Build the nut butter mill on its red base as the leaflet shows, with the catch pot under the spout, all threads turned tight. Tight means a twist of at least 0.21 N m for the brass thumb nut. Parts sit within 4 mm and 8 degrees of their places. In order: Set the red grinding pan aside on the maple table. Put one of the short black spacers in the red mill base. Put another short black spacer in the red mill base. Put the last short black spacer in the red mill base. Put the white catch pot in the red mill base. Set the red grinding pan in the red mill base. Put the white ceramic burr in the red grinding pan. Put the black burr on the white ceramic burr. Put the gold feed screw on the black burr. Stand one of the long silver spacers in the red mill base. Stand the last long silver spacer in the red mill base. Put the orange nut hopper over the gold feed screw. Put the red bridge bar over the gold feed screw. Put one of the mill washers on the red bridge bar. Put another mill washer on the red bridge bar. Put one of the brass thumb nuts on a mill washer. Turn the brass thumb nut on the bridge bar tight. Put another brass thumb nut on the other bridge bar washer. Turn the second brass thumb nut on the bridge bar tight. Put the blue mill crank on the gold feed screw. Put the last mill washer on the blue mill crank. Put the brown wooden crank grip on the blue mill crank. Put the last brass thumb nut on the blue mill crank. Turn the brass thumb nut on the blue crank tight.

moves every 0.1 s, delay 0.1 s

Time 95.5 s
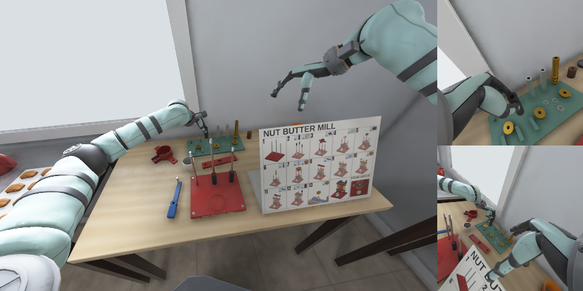C542 R545548351464592485454497589080t513490603i518589604m503590605e600536276 L478600391542591504508501400005t513472604i513447605m506462552e408567313 E514535

L495468454500520499500
L495468455500520500500
L495469454499520500500
L495468454499520499500
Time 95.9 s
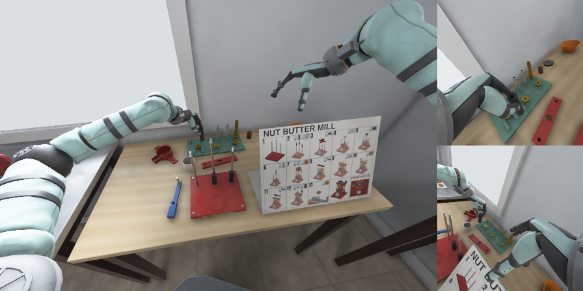C542 R545548351464592485454497589080t513490603i518589604m503590605e600536276 L476587371542591493479502402005t513472604i513447605m506462552e394560306 E514535

L495467454500520499500
L495468454500520500500
L495468455500520500500
L496471458499519500500
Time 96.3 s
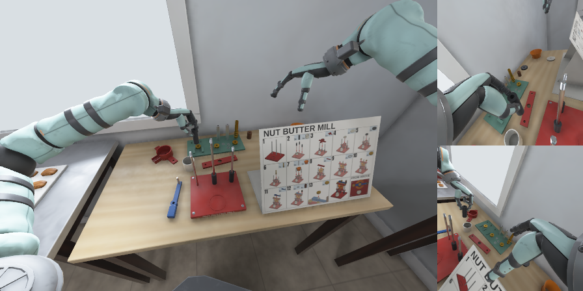C542 R545548351464592485454497589080t513490603i518589604m503590605e600536276 L473574351538591482452503412005t513472604i513447605m506462552e385552298 E514535

L497476463499516499500
L498490475500511499500
L499503487500506500500
L500504495
